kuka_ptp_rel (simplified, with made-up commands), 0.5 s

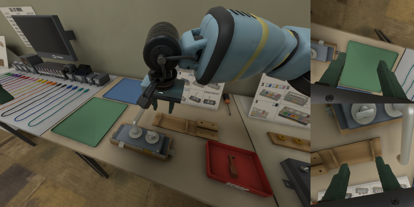R joints 143 19 -92 102 -83 94 -77, 491 -47 167, 21 -8 -97, 35 94 0, 45. L joints 160 58 -87 108 -58 115 -141, 403 301 305, 1 -1 -100, 33 95 0, 54. Torso joints 330. Base. Camera 223 -5 419, 76 -4 -65, -5 -100 0

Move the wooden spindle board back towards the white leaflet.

R: PTP_REL {A1 -3.02, A2 13.62, A3 -9.81, A4 16.44, A5 -19.58, A6 -5.64, A7 3.84}
